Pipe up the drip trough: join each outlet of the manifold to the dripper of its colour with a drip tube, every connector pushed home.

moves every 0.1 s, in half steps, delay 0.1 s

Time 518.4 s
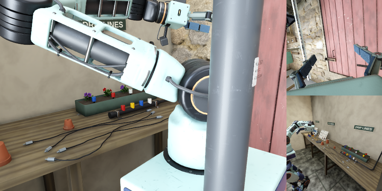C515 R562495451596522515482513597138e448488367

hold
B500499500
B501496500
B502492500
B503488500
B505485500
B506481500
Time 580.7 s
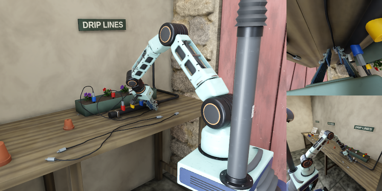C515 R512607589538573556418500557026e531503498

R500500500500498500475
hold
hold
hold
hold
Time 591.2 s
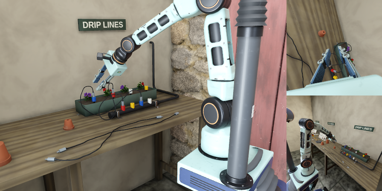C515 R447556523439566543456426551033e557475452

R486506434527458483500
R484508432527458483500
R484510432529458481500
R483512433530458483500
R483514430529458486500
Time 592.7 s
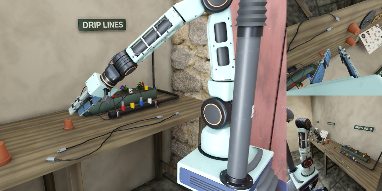C515 R435571471429566523442463428032e557475446

R484550442530464493500
R479560438532460493500
R475566436531458495500
R471572444528462494500
R469574455524468495500
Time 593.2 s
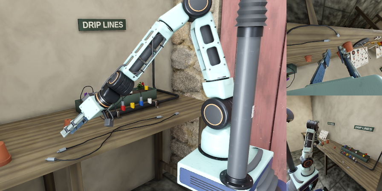C515 R430587455426565516470489405033e544479459

R473562473518478497500
R477540489
R486522498
hold
hold
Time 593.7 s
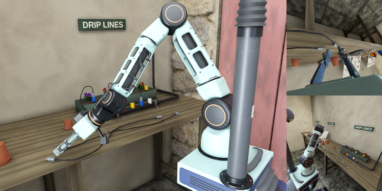C515 R424599450426565514482500402033e527489470

hold
hold
R493506500
R486514501
R478524501
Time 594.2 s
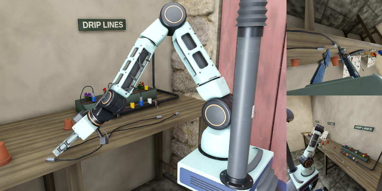C515 R423600450426565514482500402033e526489471

R474526502
R474526502
R478520504
R484516505
R487512502
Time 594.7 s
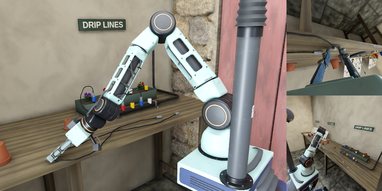C515 R417606451426565514482500402033e518496475

R493506500
hold
hold
R500500500500500500468
hold
hold
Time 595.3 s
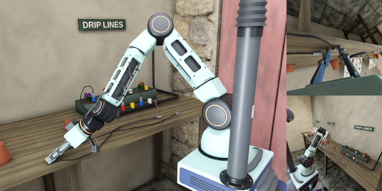C515 R415607451426565514482500402033e516498475

hold
hold
hold
hold
hold
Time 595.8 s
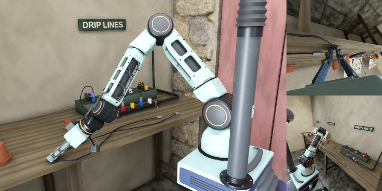C515 R415607451426565514482500402014e516498475

hold
hold
R503486500
R507470502500502500500
R516450511493510500500e544464485
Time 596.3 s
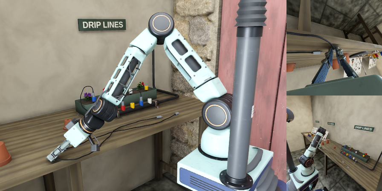C515 R416605451426565514482500402013e517497475

R524436522484520502500
R533430538475530503500
R537434547471538504500
R538446554469540505500
R537456557469540505500
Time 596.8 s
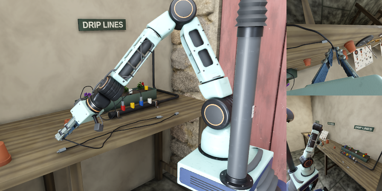C515 R424588460428566519458479412013e534485468

R537464557470540507500
R537470557470540507500
R534476557472540509500
R534480557470542510500
R535484554470542510500
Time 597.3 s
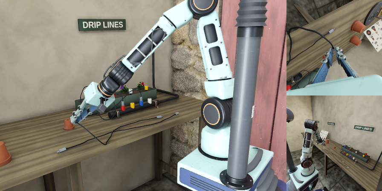C515 R434580476431568526432453443013e550478458

R533486555472540509500
R533488555473540510500
R532490553471542511500
R533490551472542513500
R534492552474542512500
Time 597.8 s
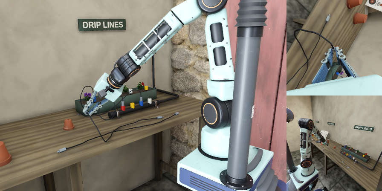C515 R443576491436569533425435489013e556476451

R534494552474542512500
R531496552472540513500
R530496550474540515500
R530494550475542513500
R533496551475542513500
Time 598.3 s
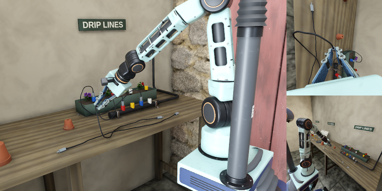C515 R452574505441570539438429534013e559475448

R533498551475542516500
R533498551476542518500
R534498552476542518500
R531498552478542517500
R532498553478542517500
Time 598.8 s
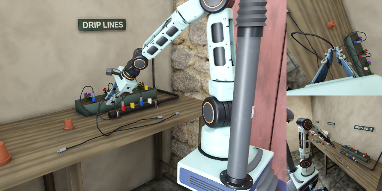C515 R461574519446571545471434570013e559475449

R533500551478540517500
R535500554479542518500
R535500554479542518500
R533502555480542520500
R534502557480542520500
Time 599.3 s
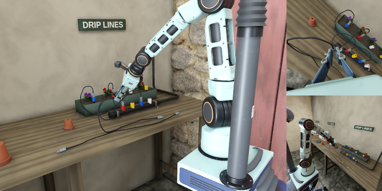C515 R470574534452573549513450586013e560475453

R536502558480544520500
R538502561480544520500
R539506563481542521500
R539508566483542520500
R537510570483542520500
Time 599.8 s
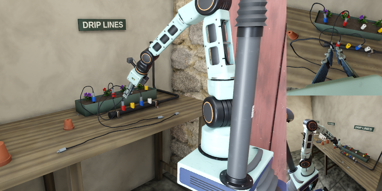C515 R480575551459574553555474579013e559476460

R532516576484542522500
R527522580485540521500
R514526576489534518500
R503528568491526514500e480522557
R493524548496514508500e483520545
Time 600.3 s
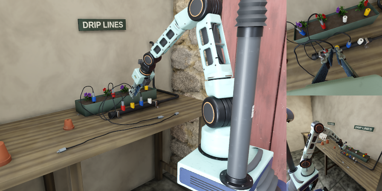C515 R486581572464575556583498556013e556481473

R490518530
R492508513502500499500
hold
hold
hold
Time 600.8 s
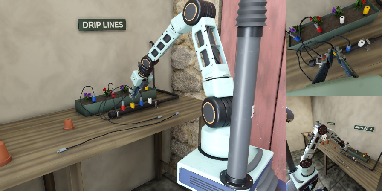C515 R484584578466575556585500553013e553484480

hold
hold
hold
R499508498
R499516498
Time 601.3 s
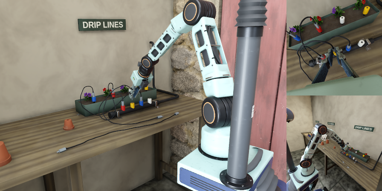C515 R484584578465575556585500553013e553484480

R500518500
R500514500
R502514499
R502516499
R500518500
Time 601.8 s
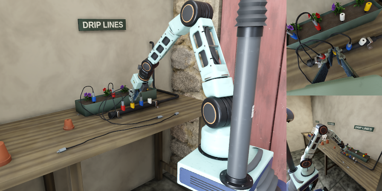C515 R484589578465575556585500553013e550485481

R500520500
R500524497497500500500
R502524496
R502528493495500496500
R502534493
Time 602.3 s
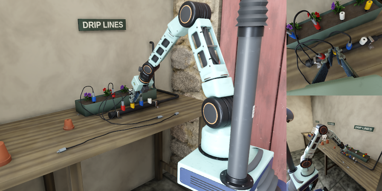C515 R484591578464574557585500553013e548485481

R502536493492502496500
R502530493492500496500
R501530494
R500530497
R499530498
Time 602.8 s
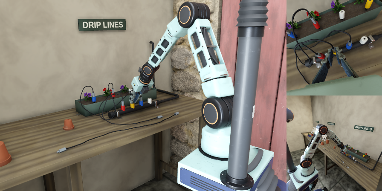C515 R484592578465574557585500553013e547486482

R499530498
R499522498
R499516498495500496500
R499508498496500498500
R499500498499500498500
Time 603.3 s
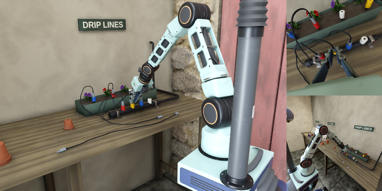C515 R484592578465575557585500553013e548486482

R499498498
R499496498
hold
hold
R499496498501500502519
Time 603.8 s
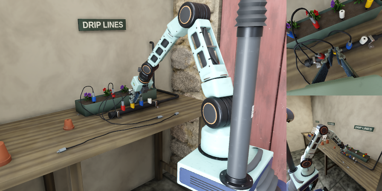C515 R484592578466575556585500552013e548486482

hold
hold
hold
hold
hold
R502494496
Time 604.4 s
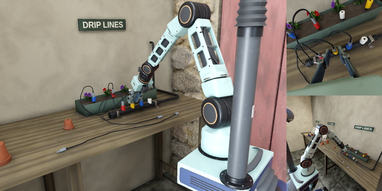C515 R484591578465575557585500553033e548486482

R507486490
R513470478500500497500
R521456467502498493500
R523452463508492484500
R521458465515486469500
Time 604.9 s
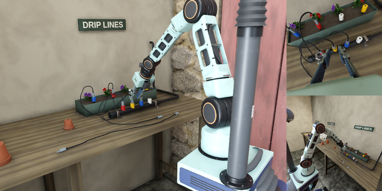C515 R488583572467575558584496554033e552482475

R516466471517484460500
R515470474517484455500
R518474474514484455500
R518480474511484454500
R519486476507484452500
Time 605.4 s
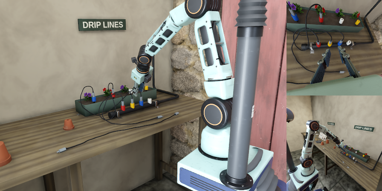C515 R493575563487575565566458562032e551478462

R517492475504484452500
R517496475500484453500
R517500475497484452500
R517506475494484452500
R515510476491484454500
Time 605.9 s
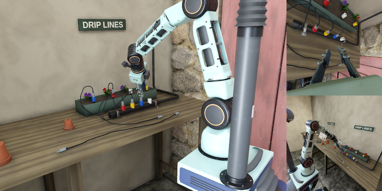C515 R498573557510574566530434569032e549478461

R516514478487484455500e482510523
R516516481485484456500
R515520484481484457500
R511524484478484457500
R512528486476484461500
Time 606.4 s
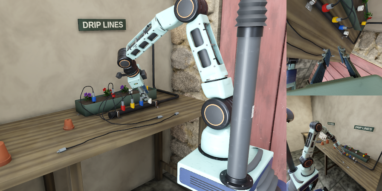C515 R502578551532574559490441580033e543481466

R510532487473484460500
R511532492471484464500
R511536494468486467500
R516536498467486469500
R513536500468486474500
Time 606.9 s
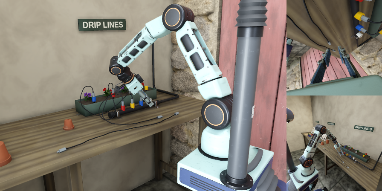C515 R505587548551574544462473588032e533488476

R515534504472488479500
R516536505475490483500
R515534506482492489500
R515528506
R511520504499500498500
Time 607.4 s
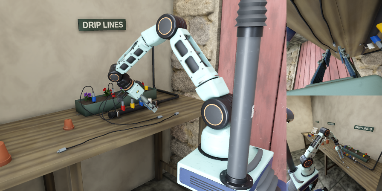C515 R509596550559573533451500587033e528496486

R504508502
hold
hold
hold
hold
R505508504
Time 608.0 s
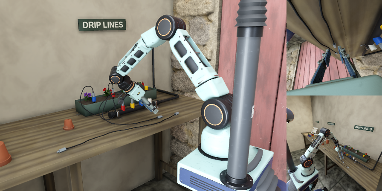C515 R510598550560573533451500587033e528497487

R512516509
R518524514
R521528515
R520528513
R518524511
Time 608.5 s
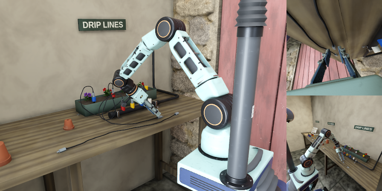C515 R514603553560573533451500587033e528498489

R516518508
R512514506
hold
R503502500
R502500499500498500468
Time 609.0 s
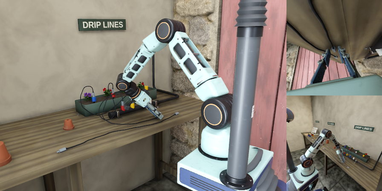C515 R517607555560573533451500587033e528499491

R500500500
R500500500500500500500
hold
R500500500
hold
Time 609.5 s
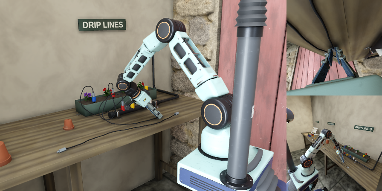C515 R517607555559573534451500587014e528499491

hold
hold
R497486500
R496470501501500502500
R492446503510506507500
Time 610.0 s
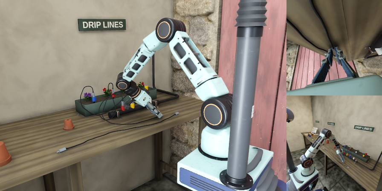C515 R517605555559573534451500587013e528499490

R492428509521512512500
R490416517530516517500
R493416528535518524500
R492422536537520527500
R493432540537520530500
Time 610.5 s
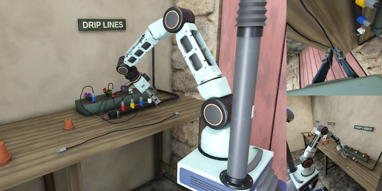C515 R515585560552573544465471589013e534490481

R495440546535520531500
R496446548532518533500
R495456551529518536500
R493462555529518539500
R494470559527520540500
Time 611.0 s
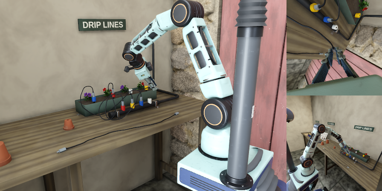C515 R513570573538572558497438579013e541485474

R494474559525518541500
R495480561524518542500
R495486561519518543500
R492492563516518545500
R495494564515518546500e515504524
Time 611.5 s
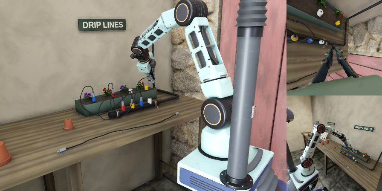C515 R511564590521571567537431562013e544484475

R495496564513518548500
R494500566510516547500
R493506568507516547500
R494508569503518548500
R493510575501518549500
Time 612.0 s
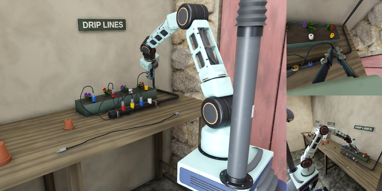C515 R510564608501570572574451546013e547487483

R493514578499516548500
R490520580496516548500
R489526583495516546500
R486532578494512539500
R486534568496508528500
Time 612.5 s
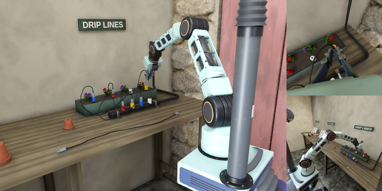C515 R507569630482569570594491533013e552498501

R486528548499504516500
R490520530
R494510512500500500500
hold
R500500500
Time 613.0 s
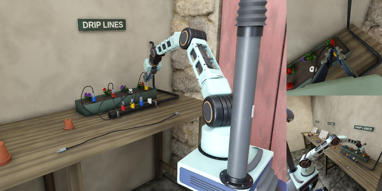C515 R504574640477568569595501531013e554509512

hold
R500500500
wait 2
R500508500
R498514501
R498516501
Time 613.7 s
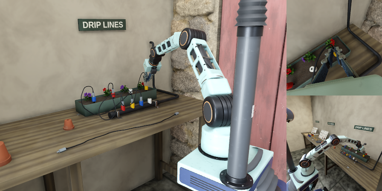C515 R504574640477568569595501531013e553509512

R500514500
R502516499
R500518500
R500518500
R500520500
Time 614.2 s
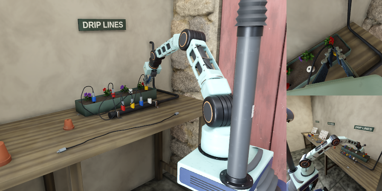C515 R504579640477568569595501531013e553510513

R500528497497500500500
R500534497
R501538494493500498500
R501546494
R501550494
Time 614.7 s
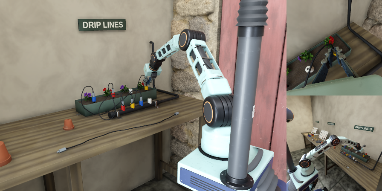C515 R504580640477566571595501531013e553510513

R499544496490500497500
R500544497
R499544498
R498546501
R498544501
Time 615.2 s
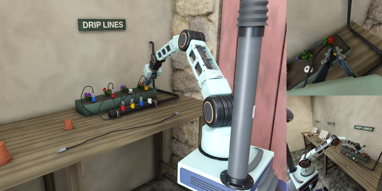C515 R504581640477567571595500531013e552511514

R498534501
R498522501492500499500
R498512501494500499500
R500502500497500500500
R500498500
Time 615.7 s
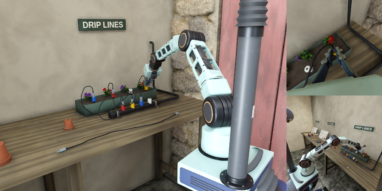C515 R504581640477568570595501531013e553511514

R500494500
hold
hold
R500494500501500502519
hold
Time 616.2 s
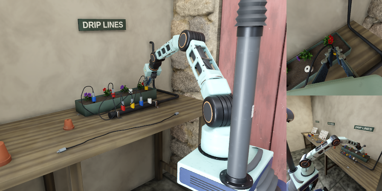C515 R504581640477569569595501531013e553511514

hold
R500504500
hold
hold
R501496494
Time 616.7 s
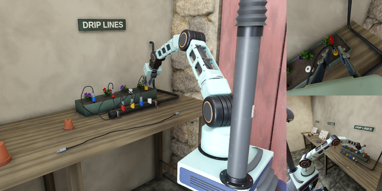C515 R504580640477568569595501531033e553510513

R504488485
R511472467502500496500
R517456450503496490500
R520448433504490482500
R524452428508484467500
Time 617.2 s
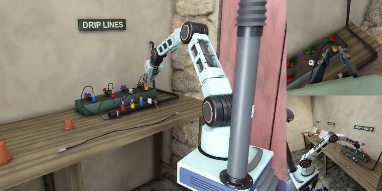C515 R507573631478568570594496533033e554502507

R522462426509480456500
R521470427508478454500e490452430
R522476432507478452500e495462436
R522484436506478451500e492468442
R518490437503478450500e491474447
